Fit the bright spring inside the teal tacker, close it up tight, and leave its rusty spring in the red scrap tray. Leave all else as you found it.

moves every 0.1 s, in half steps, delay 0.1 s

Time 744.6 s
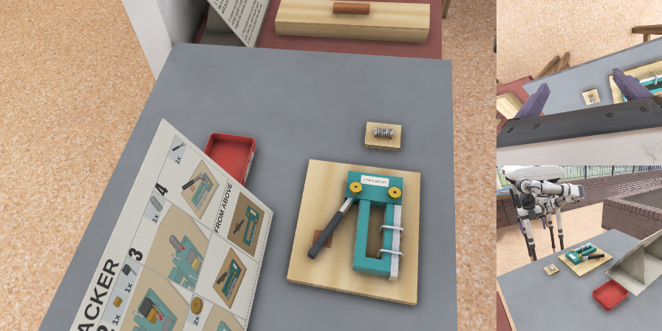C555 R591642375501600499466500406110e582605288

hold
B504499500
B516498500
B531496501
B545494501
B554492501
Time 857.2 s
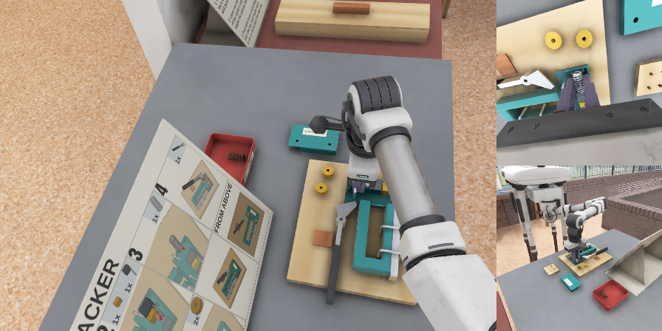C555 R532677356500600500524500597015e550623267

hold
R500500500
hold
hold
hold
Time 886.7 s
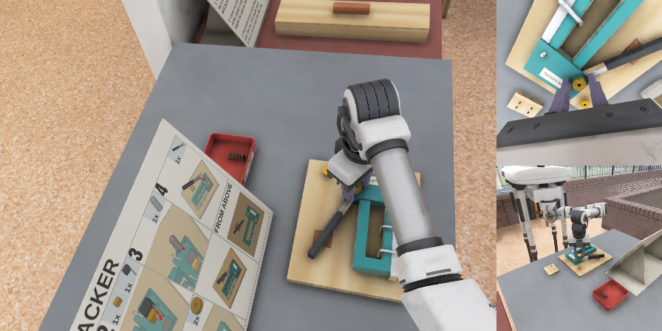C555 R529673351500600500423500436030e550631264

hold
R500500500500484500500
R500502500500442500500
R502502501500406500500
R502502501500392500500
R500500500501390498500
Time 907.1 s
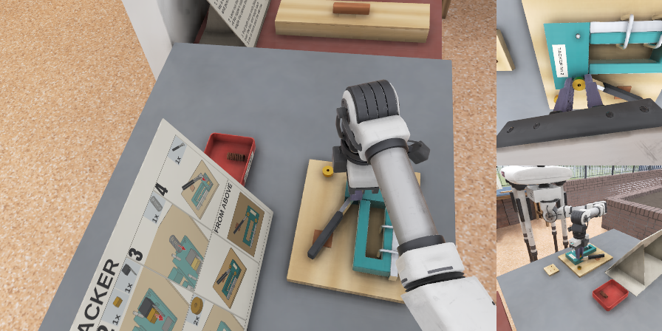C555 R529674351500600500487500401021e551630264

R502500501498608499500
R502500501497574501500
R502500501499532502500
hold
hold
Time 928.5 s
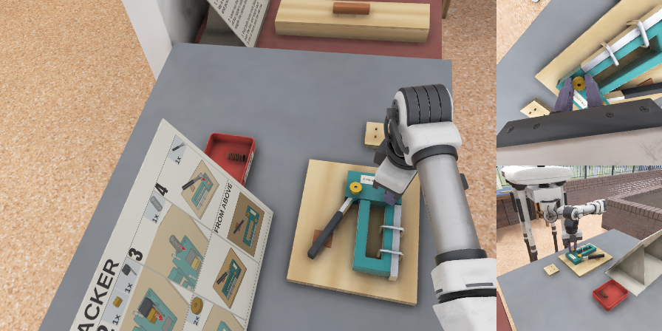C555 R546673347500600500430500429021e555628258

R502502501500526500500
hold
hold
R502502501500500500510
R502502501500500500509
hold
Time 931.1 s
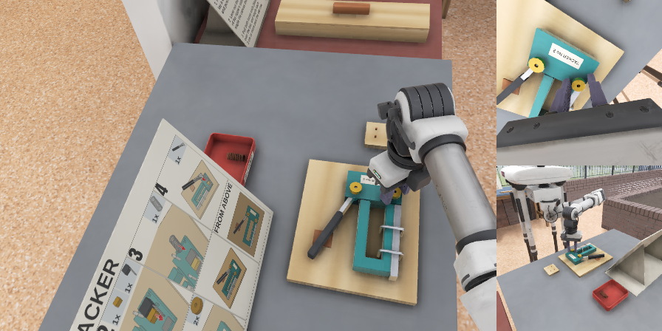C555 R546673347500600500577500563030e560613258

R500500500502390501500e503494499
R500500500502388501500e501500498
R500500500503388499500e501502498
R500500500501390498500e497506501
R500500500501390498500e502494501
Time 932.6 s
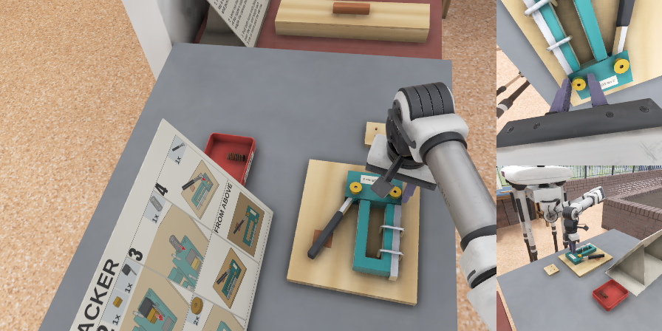C555 R546673347500600500410500543022e562609258

hold
hold
R500500500500508500500
R500500500500546500500
R500500500500586500500
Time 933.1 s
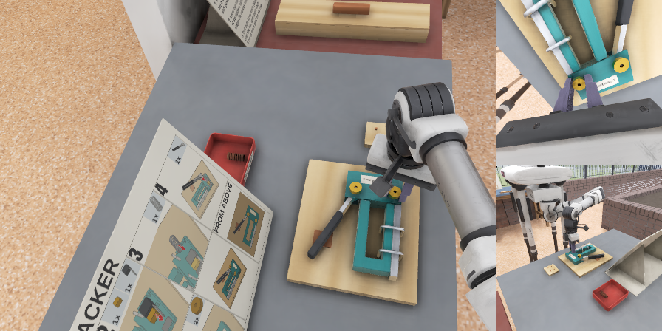C555 R546673347500600500413500548021e561610258

R500500500500606500500
R500500500499610502500e482550498
R499502502499610502500
R499502502498610499500
R499502502500610500500
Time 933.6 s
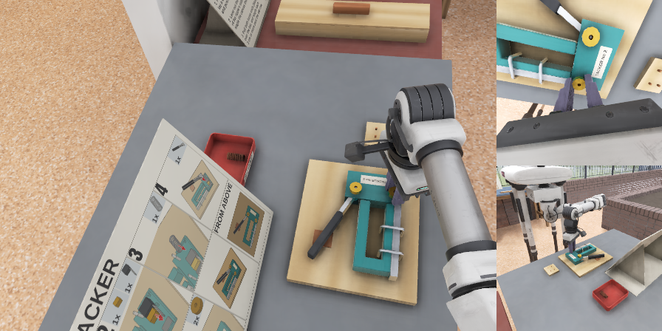C555 R546673347500600500490500599021e558620257

R499502502499610502500
R499502502499612502500
R499502502500612500500e497510501
R501502503500610500500
R501502503499610502500e498504503
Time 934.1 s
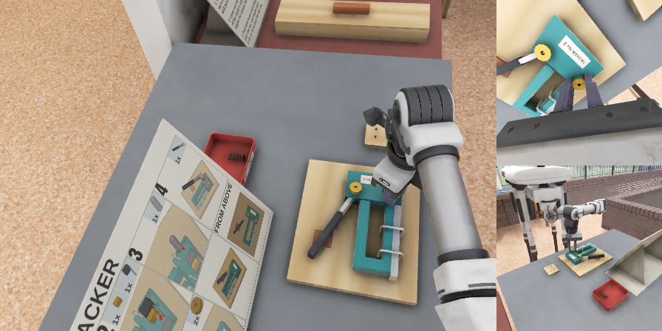C555 R546673346500600500579500562021e555628257

R501502503497612501500e499490504
R501502503499612502500
R501502503500610500500e497510501
R501502503500610500500e502492501
R502502504500610500500
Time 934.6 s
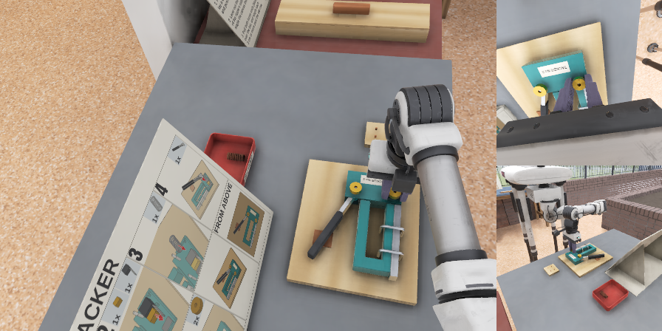C555 R546673346500600500591500458021e555628258

R502502504500612500500e499496504
R502502504500612500500e501494503
R502502504498610499500
R503502502497610501500e499494502
R503502502500612500500e502492501
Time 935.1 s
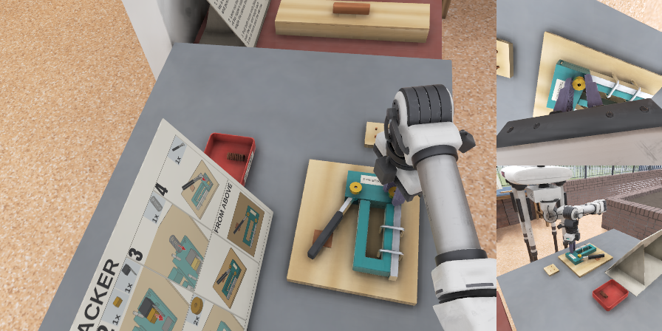C555 R546673346500600500523500403021e555629258

R503502502500612500500
R503502502498612499500e499498502
R503502502498610499500
R502502501498602499500e496510502
R502502501500566500500
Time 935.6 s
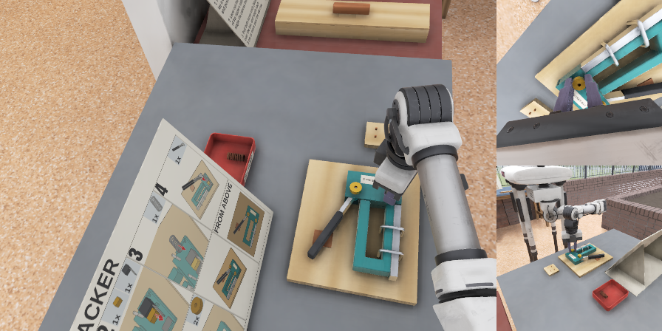C555 R546673347500600500430500428021e555629258

R502502501500526500500
hold
hold
R502502501500500500510
R502502501500500500509
hold
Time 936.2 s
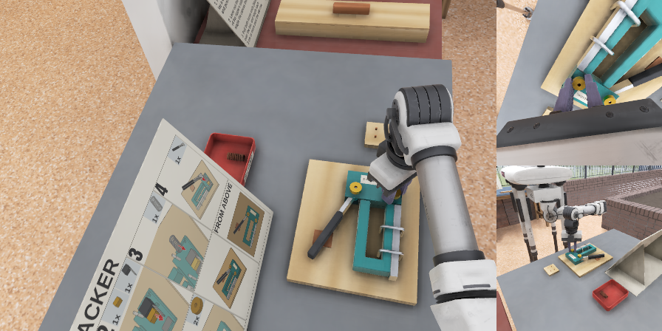C555 R546673347500600500417500444021e555630258

hold
R500500500500492500500
R500498500500454500500
R500498500500414500500
R500500500500394500500
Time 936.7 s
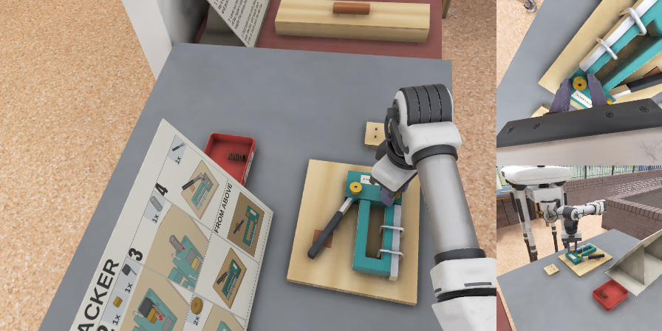C555 R546673347500600500438500421030e555627258

R501500498500390500500
R500500500502390501500
R500500500503390499500
R500500500501390498500
R498500499500390500500
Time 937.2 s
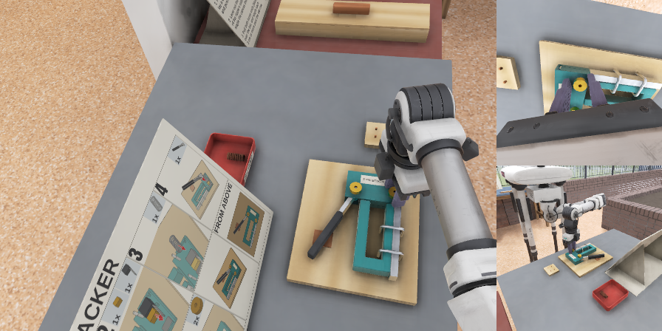C555 R546673347500600500524500403030e558620257

R500500500502390501500
R500500500503388499500e507488497
R500498500503388499500
R499500502501390498500e497504501
R500500500500390500500e499500502
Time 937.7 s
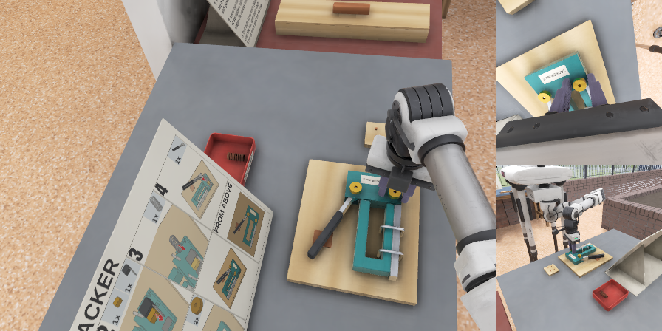C555 R546673347500600500595500468030e561612257

R500500500500390500500e498504499
R500500500502390501500e501498498
R502500501502390501500e498506499
R500500500501390498500e500502500
R500500500501390498500e503494499
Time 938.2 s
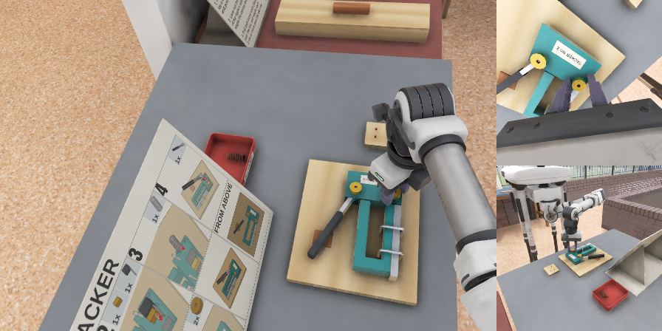C555 R546673347500600500578500563030e560613257

R500500500502388501500e500500500
R500500500502388501500e500500500
R500500500500390500500e496506502
R500500500501390498500e502494501
R500500500501390498500e498504499
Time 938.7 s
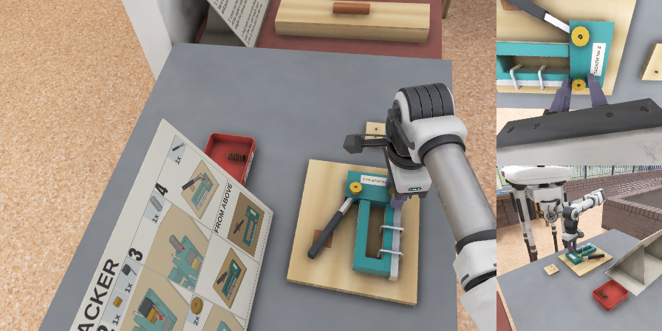C555 R546673347500600500488500599030e560613257

R500500500500390500500e501496498
R500500500500390500500e500500500
R500500500500396500500e500500500
R500500500500434500500
R500500500500474500500
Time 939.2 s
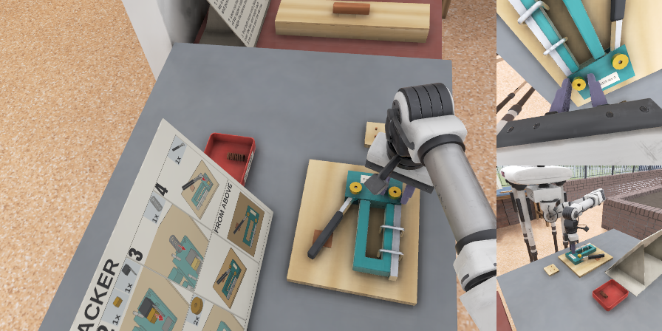C555 R546673347500600500412500548030e560613258

hold
R500500500500500500471
hold
hold
hold
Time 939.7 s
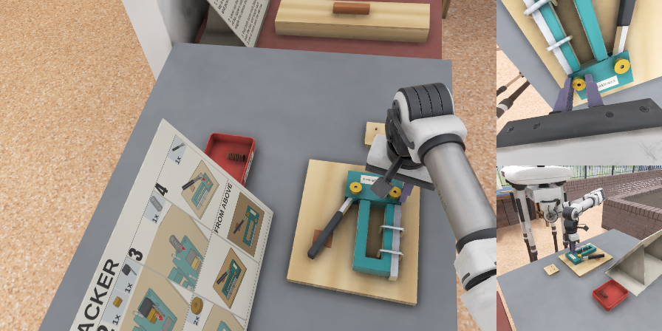C555 R546673347500600500410500543021e560612258

R500500500500508500500
R500500500500546500500
R500500500500586500500e485542497
R500500500500606500500
R500500500500610500500
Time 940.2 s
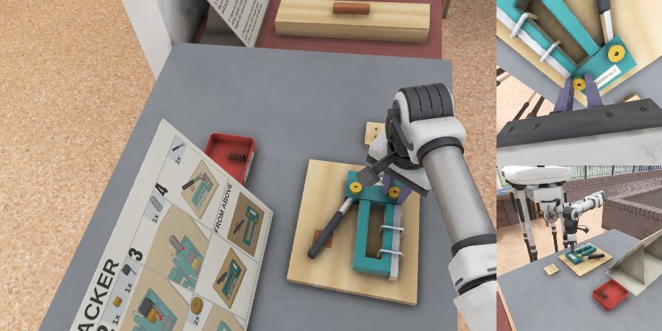C555 R546673347500600500443500582021e558619257

R499500502499610502500
R499500502499610502500
R499500502500610500500e487542505
R499500502500610500500
R499500502500610500500e498506503
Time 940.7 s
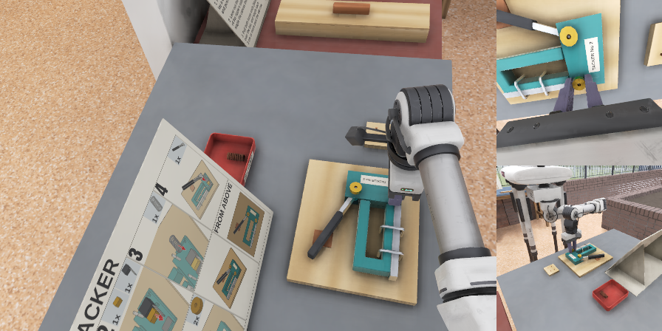C555 R546673346500600500539500592021e555629258

R499500502499612502500
R499500502499612502500e498502503
R499500504499610502500e501488503
R499500504499610502500
R499500504500610500500e496510502
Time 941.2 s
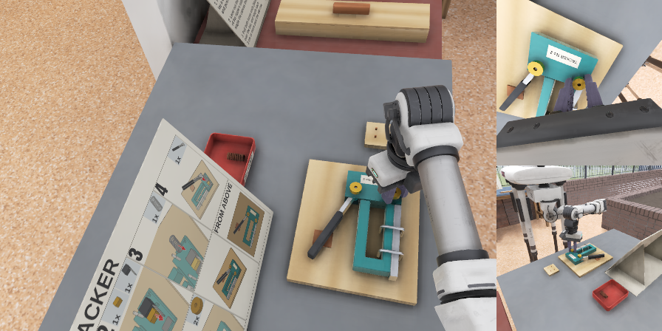C555 R546673346500600500599500517021e555628257

R501500503500612500500e501494503
R501500503500612500500
R502500504500610500500e500498500
R502500504499610502500e501492503
R502500504499612502500
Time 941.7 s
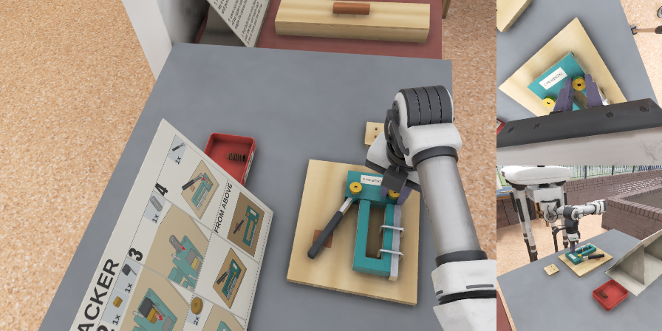C555 R546673346500600500574500433021e555629257

R502500504498612499500e499494502
R503500502498610499500e501492498
R503500502498610499500
R503500502498612499500e499498502
R503500502498612499500e500494500
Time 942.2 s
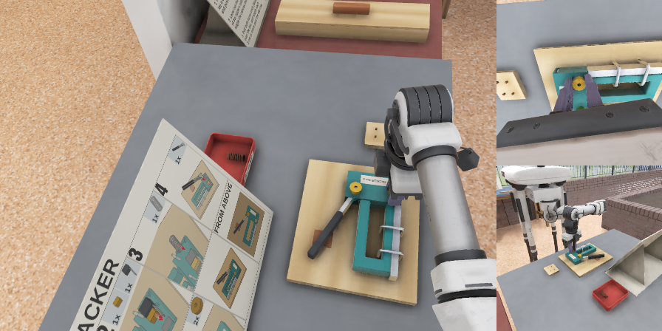C555 R545673347500600500482500402021e555629258

R503500502500610500500
R502500501500604500500
R502500501499566502500
R502500501499526502500
hold
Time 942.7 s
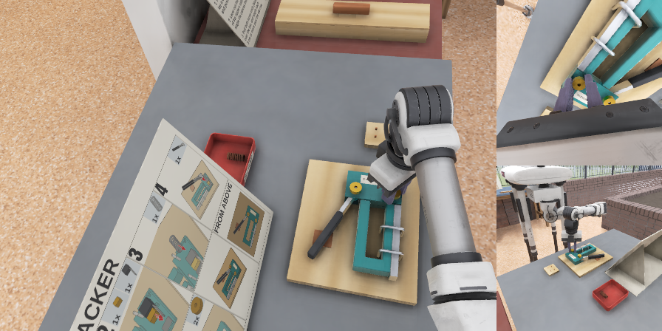C555 R546673347500600500417500444021e554632258

hold
R503500499500498500510
R503500499500498500509
hold
R500500500
R500502500500492500500
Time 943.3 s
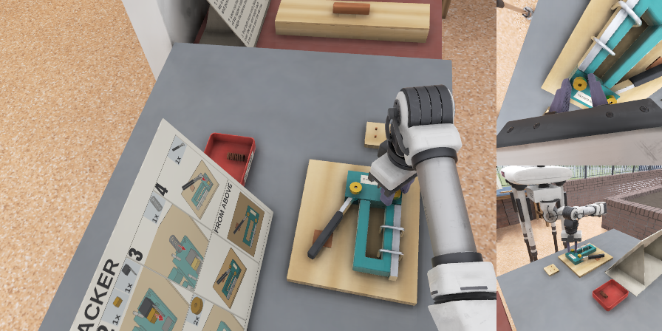C555 R546673347500600501417500444031e554632258

R500500500500456500500
R500500500500414500500
R500500500500394500500
R500500500501390498500
R500500500501390498500
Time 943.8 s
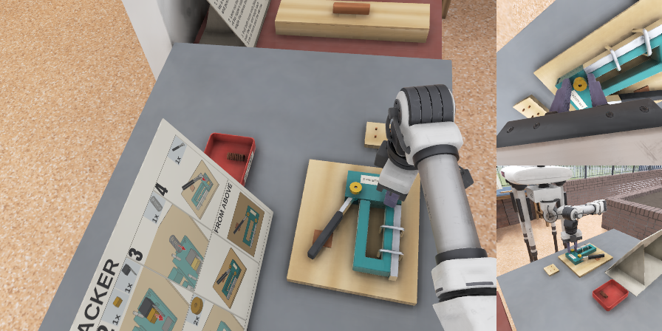C555 R546674347500600500464500407030e556626258

R500500500502390501500e514456497
R500498500502390501500
R500498500501388498500
R498500499501388498500
R500500500502390501500
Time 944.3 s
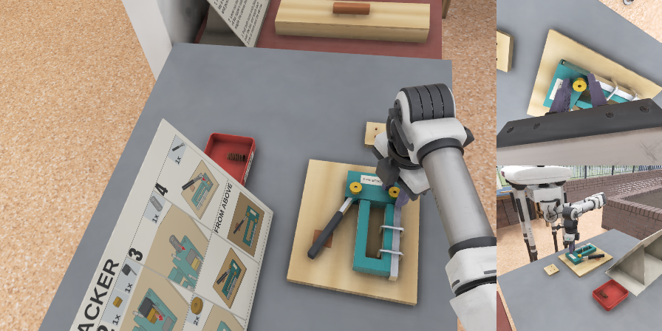C555 R546673347500600500552500414030e559617257

R500500500502390501500e506490499
R500500500503390499500
R499500502503390499500e498508499
R500498500500390500500e499498502
R500500500501390498500e498502503
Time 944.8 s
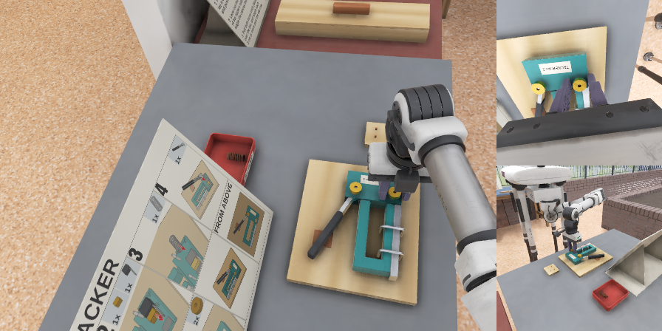C555 R546673347500600500600500508030e560613258

R500500500501390498500e500498500
R500500500502390501500e498508499
R500500500502388501500e500502500
R502500501500388500500e502494501
R500500500500390500500e499500502
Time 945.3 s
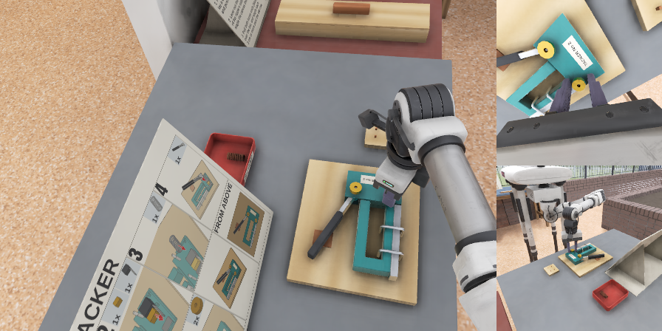C555 R546673347500600500546500589030e560612258

R500500500500390500500
R500500500503390499500e500502500
R500500500502390501500e499502497
R500502500500390500500e494514498
R500500500500388500500e500498500
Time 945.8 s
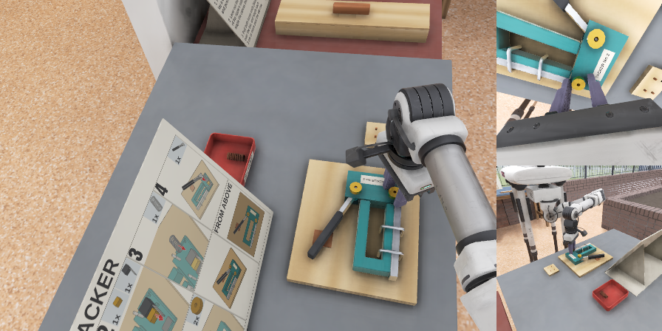C555 R546673347500600500459500591030e560613257

R500500500503396499500
R500500500500434500500
R500500500500476500500
R500500500500496500500
R498500499500500500471
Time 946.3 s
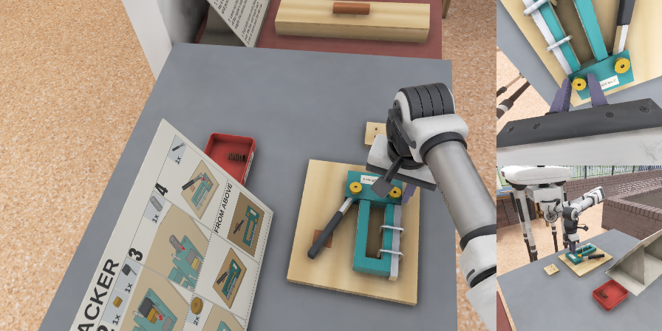C555 R546673347500600500410500544030e561610258

hold
R500500500
hold
hold
hold
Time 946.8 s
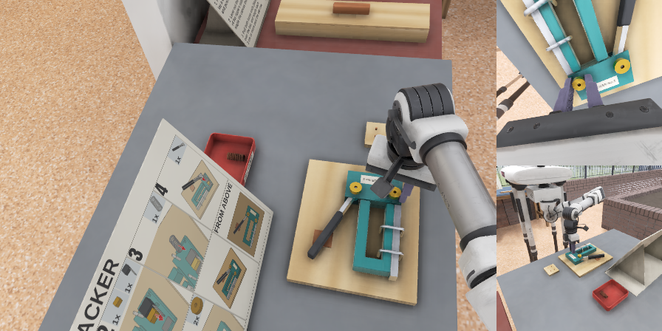C555 R546673347500600500410500544021e561610258

R500500500500508500500
R500500500500544500500
R500500500500586500500
R500500500500606500500e482548498
R500500500500610500500
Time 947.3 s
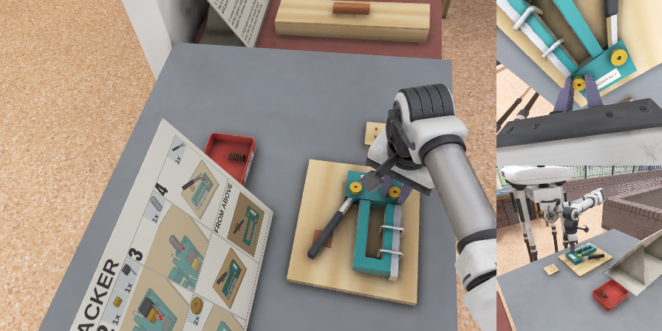C555 R546673347500600500428500569021e560613257

R499500502499610502500
R499500502499610502500
R499500502497610501500e485540504
R499500502498610499500
R499500502500612500500
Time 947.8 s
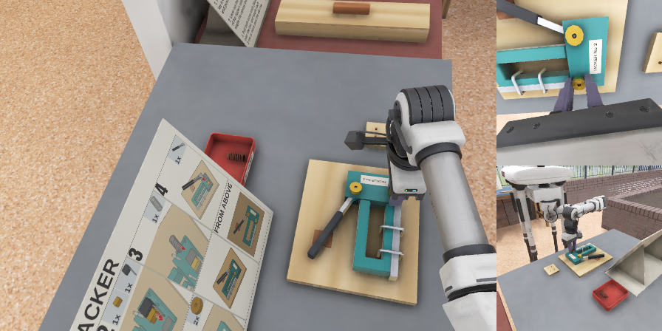C555 R546673346500600500520500598021e556624257

R499500502500612500500e498506499
R499500502500610500500
R499500504499610502500e495508504
R499500504499610502500e499490504
R499500504500612500500
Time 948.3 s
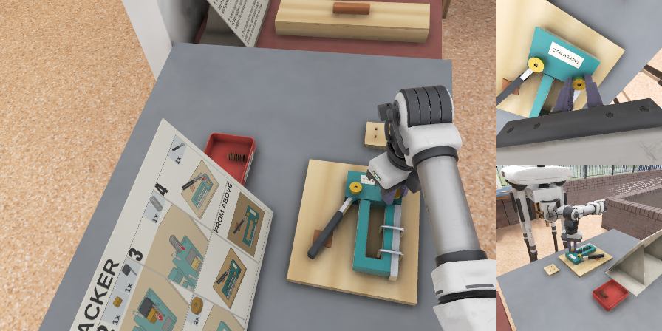C555 R546673346500600500593500536021e555629258

R501500503500612500500e499504502
R501500503500610500500e502490501
R502500504500610500500
R502500504500612500500e496510502
R502500504500612500500e501494503
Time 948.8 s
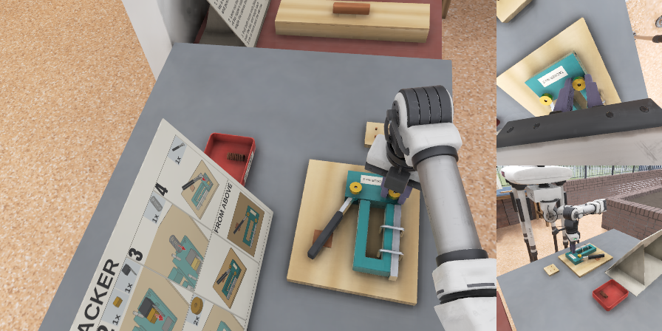C555 R546674346500600500580500440021e555629258

R502500504500610500500
R502500504499610502500e500496500
R503500502499612502500e502490501
R503500502498612499500
R503500502498610499500e498500503
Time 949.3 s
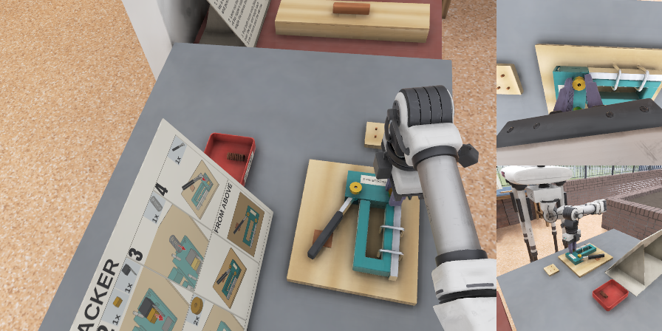C555 R545674347499600500492500400021e555628257

R503500502498610499500e500494500
R503500502499604502500
R502500501499568502500
hold
hold
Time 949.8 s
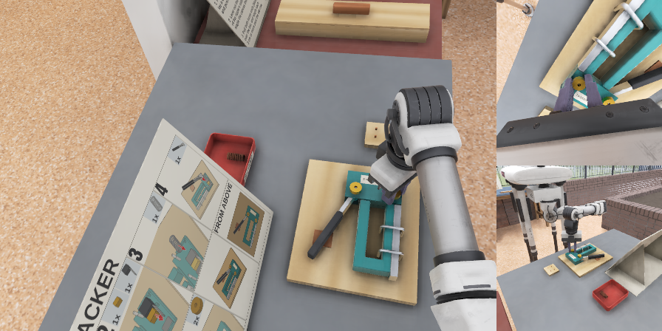C555 R546674347500600500418500443021e555630258

hold
R502500501498500499510
R503500499498500499509
hold
hold
hold
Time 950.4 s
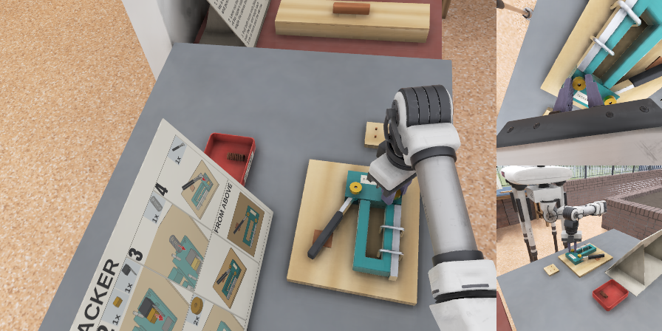C555 R546674347500600500417500445029e555631258

hold
R500500500500476500500
R500500500502432501500
R500500500502400501500
R500500500500390500500e511458498
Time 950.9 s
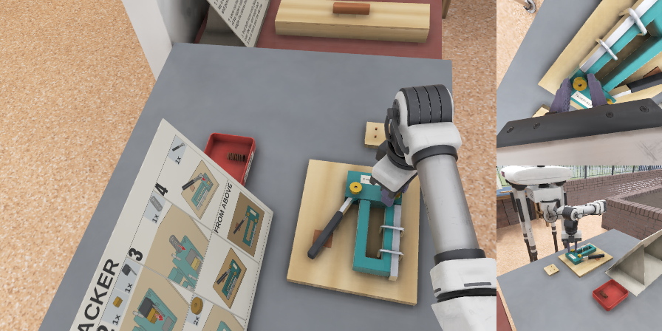C555 R546674347500600500431500428030e555629258

R499500502501390498500
R499500502503390499500
R500500500503390499500
R500500500500390500500
R500500500500390500500e518450502
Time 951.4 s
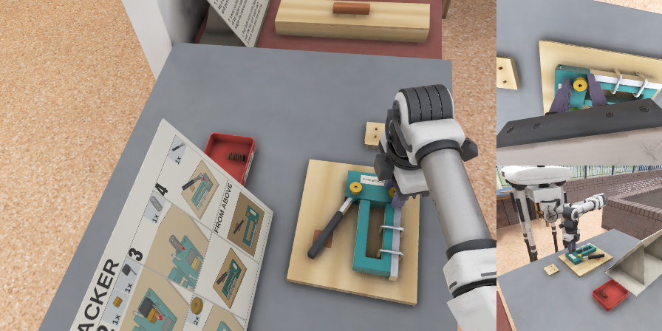C555 R546674347500600500533500406030e559616257

R500500500500390500500e509474501
R500500500503390499500e504494498
R500500500503390499500e501500498
R500500500502388501500e501500498
R500500500500388500500e498504499
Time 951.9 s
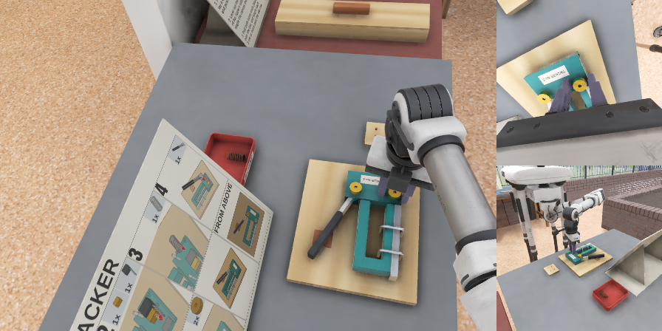C555 R546674347500600500595500468030e560612257

R500500500501390498500e497506501
R500500500503390499500e504496498
R500500500502390501500e500502500
R500500500500390500500e499500502
R500500500500390500500e496506502
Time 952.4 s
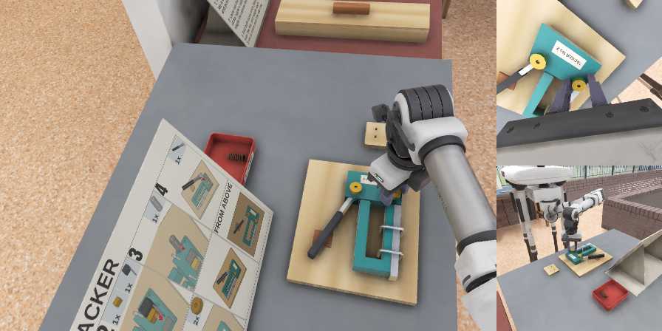C555 R546674347500600500578500563030e560613257

R500500500500388500500e502494501
R500500500502388501500e498506499
R500500500502390501500e500500500
R500500500503390499500e502498501
R500500500501390498500e500500500
